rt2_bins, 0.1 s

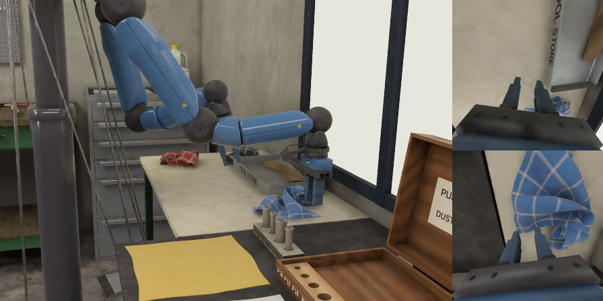R 579 -324 847, 0 0 -100, -11 99 0, 30. L 413 -69 906, 24 1 -97, 96 -17 23, 30. Base. Camera -31 -1522 1289, 27 93 -23, 96 -28 1

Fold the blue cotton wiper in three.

0 128 128 124 128 128 128 174 128 128 124 128 128 128 173 128 128 128
